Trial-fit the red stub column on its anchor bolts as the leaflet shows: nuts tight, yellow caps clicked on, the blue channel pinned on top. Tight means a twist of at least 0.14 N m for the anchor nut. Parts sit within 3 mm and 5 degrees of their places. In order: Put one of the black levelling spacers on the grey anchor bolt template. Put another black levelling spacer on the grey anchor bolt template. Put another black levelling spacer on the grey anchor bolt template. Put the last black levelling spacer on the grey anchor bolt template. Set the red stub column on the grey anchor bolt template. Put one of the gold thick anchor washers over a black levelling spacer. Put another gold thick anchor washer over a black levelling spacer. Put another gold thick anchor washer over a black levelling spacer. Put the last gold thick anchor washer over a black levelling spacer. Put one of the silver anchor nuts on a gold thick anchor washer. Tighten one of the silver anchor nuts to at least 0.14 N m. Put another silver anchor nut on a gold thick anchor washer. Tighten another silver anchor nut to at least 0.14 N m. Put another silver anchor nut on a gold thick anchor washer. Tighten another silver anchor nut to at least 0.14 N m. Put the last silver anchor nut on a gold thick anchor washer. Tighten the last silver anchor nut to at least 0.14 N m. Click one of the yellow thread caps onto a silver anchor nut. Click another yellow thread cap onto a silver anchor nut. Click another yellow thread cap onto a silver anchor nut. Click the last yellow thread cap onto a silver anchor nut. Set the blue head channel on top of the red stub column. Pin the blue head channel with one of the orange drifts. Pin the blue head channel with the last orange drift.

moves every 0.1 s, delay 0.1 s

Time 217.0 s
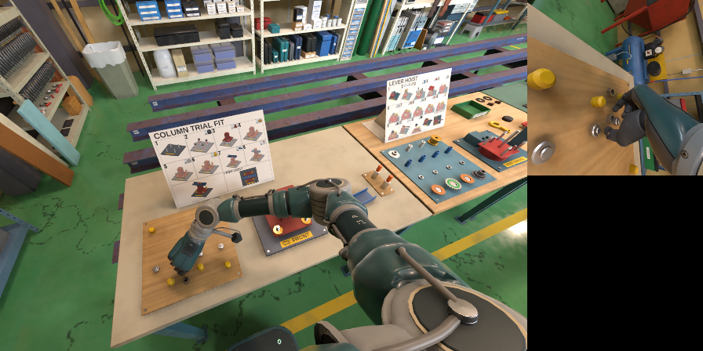C549 R435668303455588514468499405020t515522624i515571625m506543574r490540566l478539560e539601317 E480549

Rt501511498i501490498m500500497r500500497
Rt501513497i501488497m500500497l501501497
Rt501510498i501490498m500500497r500500497
Rt501505499i501494499m500500497r500500497l500500498
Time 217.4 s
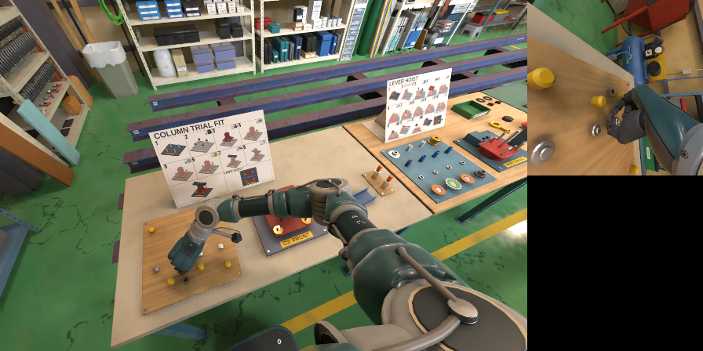C549 R435668303455588514468499405006t515532622i516562623m506543571r490540563l479540557e540601317 E480549

Rt501501500i500498500m500500497r500500497l500500498
R500501499i500499500m500500497r500500497l500500498
Rt500503500i500498500m500500497l500501498
Rm500500497r500501498l500501498
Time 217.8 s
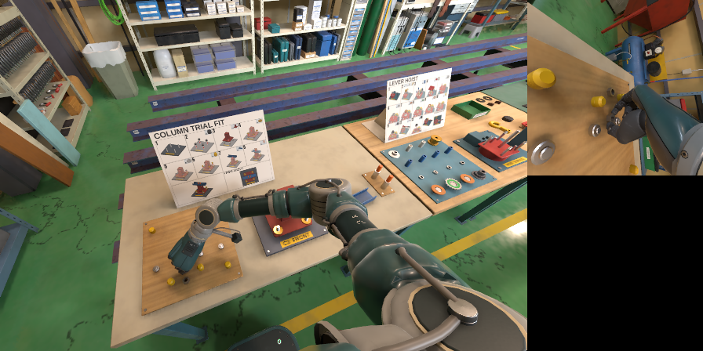C549 R435668303455588514468499405007t515531623i516562624m507543567r490540559l479540554e540601317 E480549

Rt501507498i501493498m500501498l500501498
Rt501510497i501490497m500501498r499501498l500501498
Rt502512496i502488496
Rt502514496i502486496m500501498r499501499
Rt502514495i502486495r500501499l500500499
Rt502517495i503483494
R499500499t502516495i503485495r500501499
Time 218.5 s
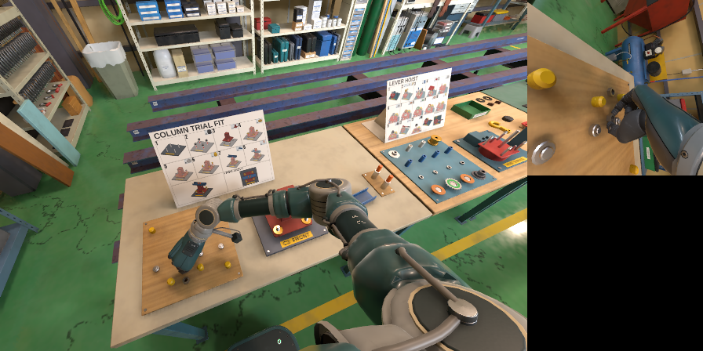C549 R436668303455588514468499405005t515533623i516561624m507545563r490542556l478542551e540601317 E480549

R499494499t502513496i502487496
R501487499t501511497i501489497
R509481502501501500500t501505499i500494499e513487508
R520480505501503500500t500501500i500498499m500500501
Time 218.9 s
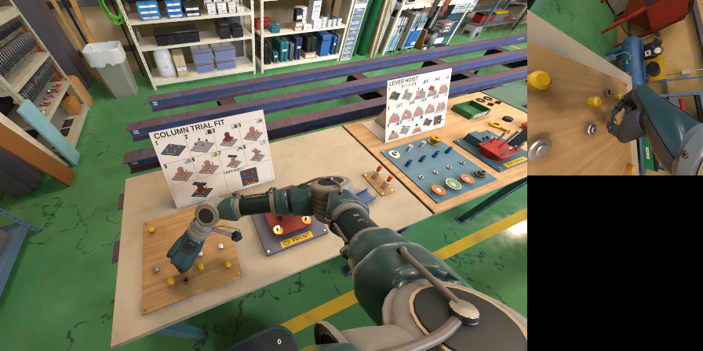C549 R436664303455588514468499405006t515533623i515562624m507545562r490543556l478542551e540599317 E480549

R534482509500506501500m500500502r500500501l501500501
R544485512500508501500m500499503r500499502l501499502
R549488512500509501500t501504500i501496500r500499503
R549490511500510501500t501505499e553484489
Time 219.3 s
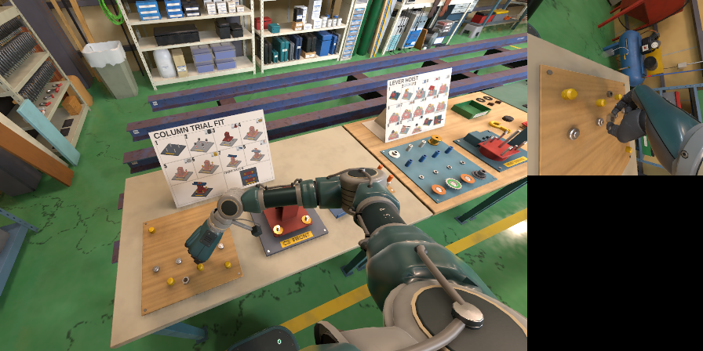C549 R452657308456588519459500409007t515531624i515562624m507544565r490542557l479541552e556593319 E480549

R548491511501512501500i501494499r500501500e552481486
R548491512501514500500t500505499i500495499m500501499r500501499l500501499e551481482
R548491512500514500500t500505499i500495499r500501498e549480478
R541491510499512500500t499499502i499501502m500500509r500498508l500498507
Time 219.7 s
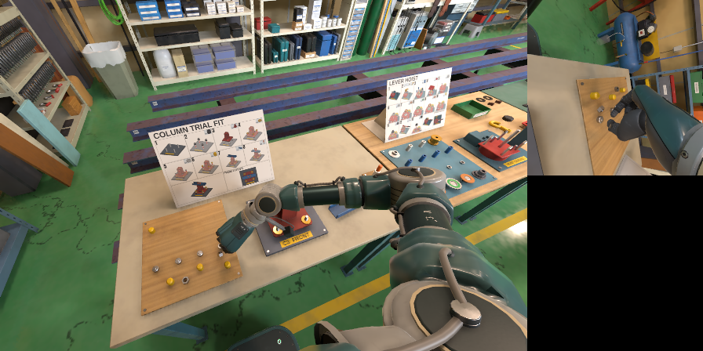C549 R474652315459587528442500418000t516537623i516556624m507544565r490543558l478541552e579586312 E480549

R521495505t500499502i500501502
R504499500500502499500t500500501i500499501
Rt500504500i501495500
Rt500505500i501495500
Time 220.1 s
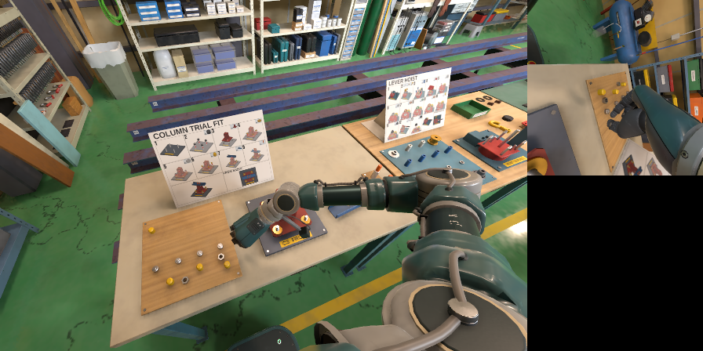C549 R482651317462587531436499423000t515538624i516556625m507544574r490540566l478539559e589581307 E480549

Ri501496500
Rt500501500i500498500
R494500495500505500500t500499500i499500500
R485502491500512499500t500491500i499508500
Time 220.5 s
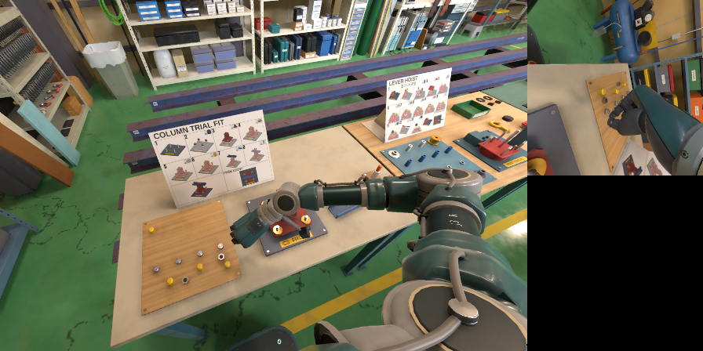C549 R482651317463587531435499424000t515540625i517553626m507544574r490540566l478539559e589581307 E480549

R481502488500516499500t500485500i499516500
R482501487500517500500t500484500i499517499
R484501489500518500500
R486502490500518500500
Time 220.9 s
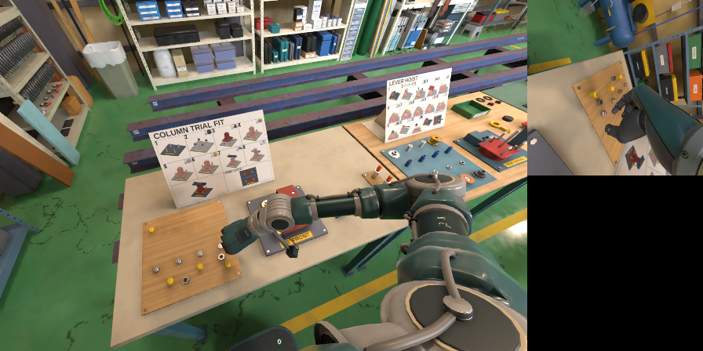C549 R475652313472588539419500441016t515525625i515568626m507544574r490540566l478539559e586586308 E480549

R486502491500518500500
R486503491500518500500
R485504492500519500500
R485504491500518500500
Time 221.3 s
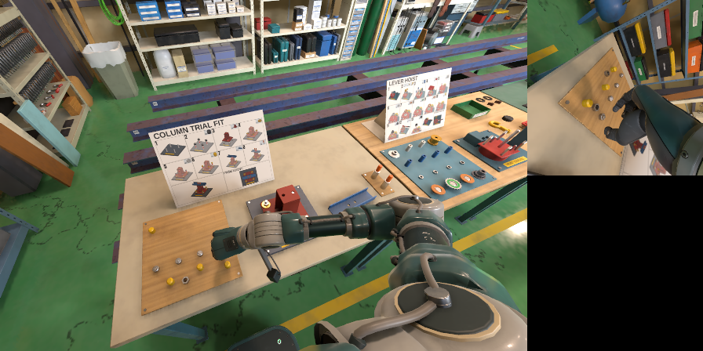C549 R469653310483588544406499465021t515522625i515571625m507544574r490540566l478539559e581599303 E480549

R486509491500517500500
R487516493501515499500
R491515495501510499500
hold
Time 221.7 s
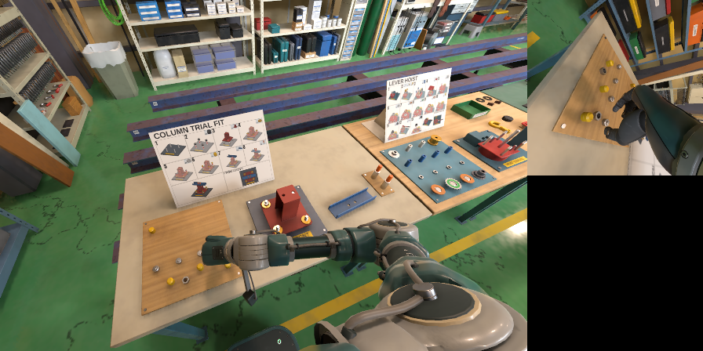C549 R464658307495588546401500488021t515522625i515571625m507544574r490540566l478539559e573612295 E480549

R500501498500501500500
hold
hold
R498505499
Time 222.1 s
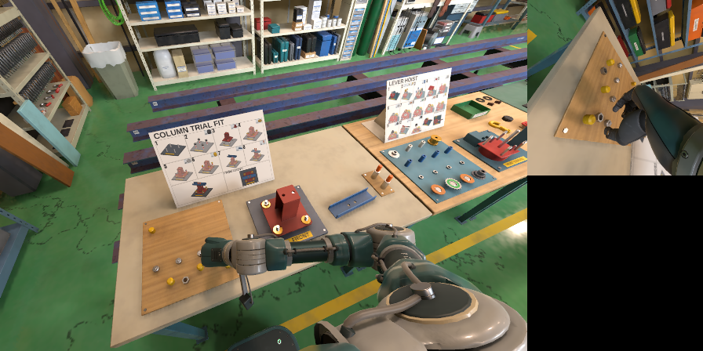C549 R464659307496588546400500491021t515522625i515571625m507544574r490540566l478539559e572615294 E480549

R498514499501501500500
R499517499
R499515498500501500500
R499512498
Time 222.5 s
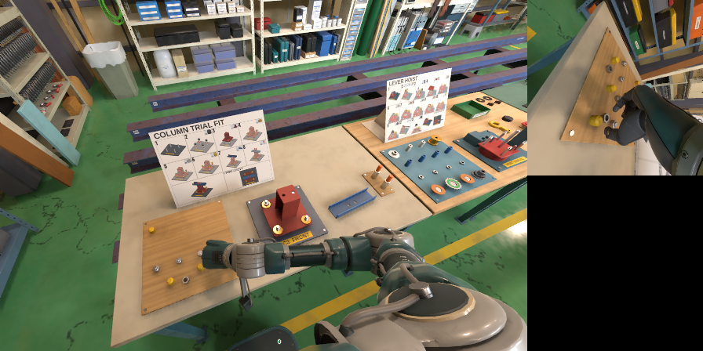C549 R464664307496588547400500492021t515522625i515571625m507544574r490540566l478539559e572616292 E480549

R499510499
R500506499
hold
R500502499500500500500
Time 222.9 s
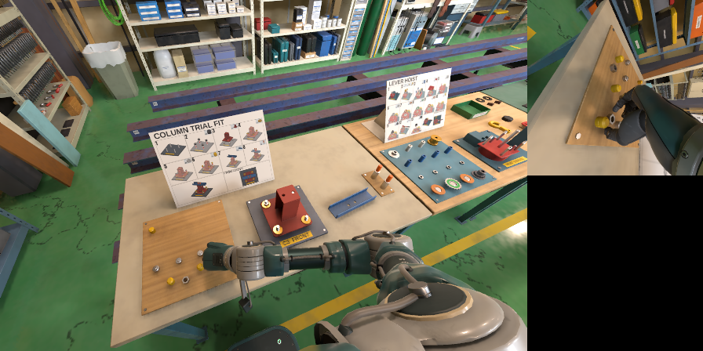C549 R464668307496588547400500492021t514522625i515571625m507544574r490540566l478539559e571617291 E480549

hold
Rt501502499
Rt501507500i500496500
Rt501506500
Ri500496500
Rt501505500i500495500
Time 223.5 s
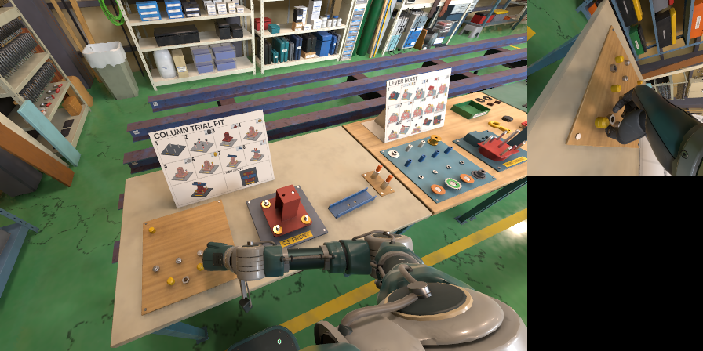C549 R463668307496588547400499492016t514526625i515569625m507544574r490540566l478539559e571617290 E480549

Rt501506500i500495500
Ri500494500
Rt501506500i501493500
Rt501506500i501493500
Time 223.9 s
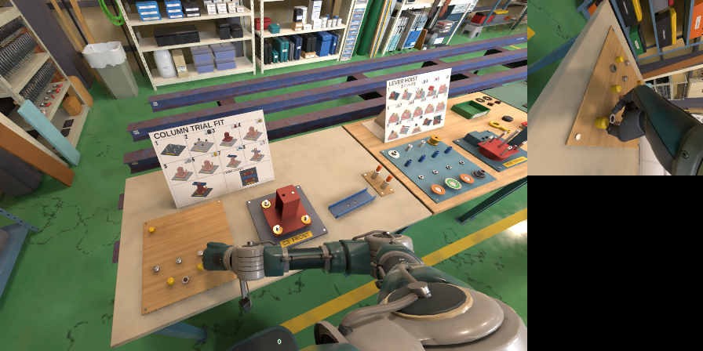C549 R463667307495588547400499492009t514531625i515566626m507544574r490540566l478539559e571617290 E480549

Rt501506499i501492499
Rt501503499i501493498
Rt501508497i502488496m500499499r500500498l501500499
Rt502513495i503483494m500500497r500500497l501500497
